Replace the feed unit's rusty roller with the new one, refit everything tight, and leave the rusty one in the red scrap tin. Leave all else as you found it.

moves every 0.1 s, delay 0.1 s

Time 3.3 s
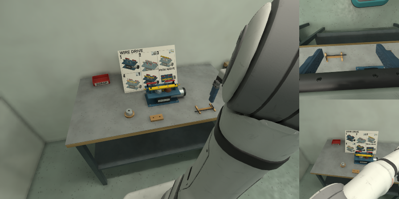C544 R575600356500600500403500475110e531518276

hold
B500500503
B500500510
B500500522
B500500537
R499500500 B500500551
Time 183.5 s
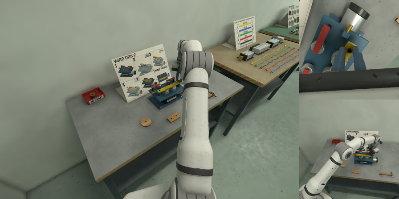C544 R548645445500600500595500467014e538563354

R500499500500526500500
R499499500501547500500
R500500500501557501500
R500500500500560501500
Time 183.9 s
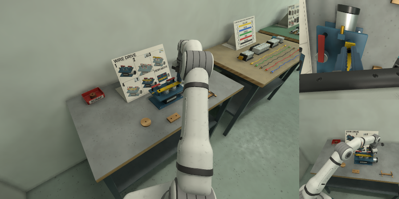C544 R548645445500600500562500421008e538563354

R500500500500561501500
R500500500500561500500
R500500500500561500500
R500500500500561500500
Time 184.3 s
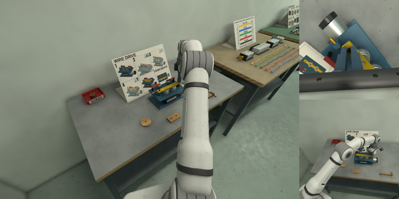C544 R548645445500600500477500403008e538563354

R500500500500561501500
R500500500500561501500
R500500500500561500500
R500500500500561500500
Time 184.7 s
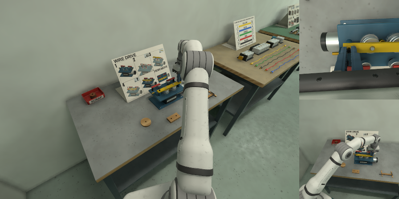C544 R548645445500600500409500458008e538563355

R500500500500561501500
R500500500500561501500
R500500500500561500500
R500500500501561500500
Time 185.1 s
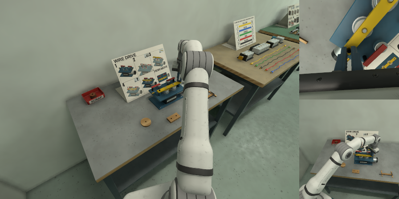C544 R548645445500600500411500545008e538563355

R499500500501561500500
R499500500500561500500
R499500500500561501500
R499500500501561501500
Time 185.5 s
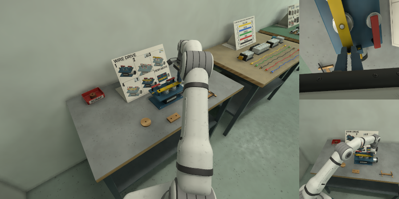C544 R548645445500600500491500600008e538563355

R499500500501561501500
R499500500500561501500
R499500500500561501500
R499500500500561500500
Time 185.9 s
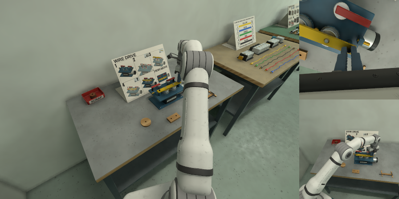C544 R548645445500600500564500577008e538563354

R499500500500561500500
R499500500501557501500
R499500500501536500500
R500500500500509500515
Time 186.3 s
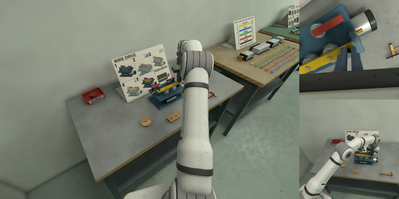C544 R548645445500600500599500512008e538563354

R500500500500477500508
R500500500500452500500
R500500500500441500500
R500499500500439500500
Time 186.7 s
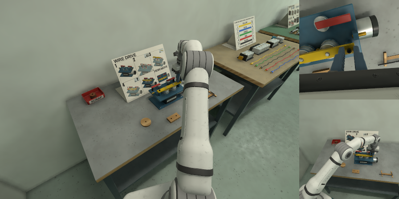C544 R548645445500600500577500563016e538563354

R500499500500439500500
R500500500500439499500
R500500500500439499500
R500500499499439500500
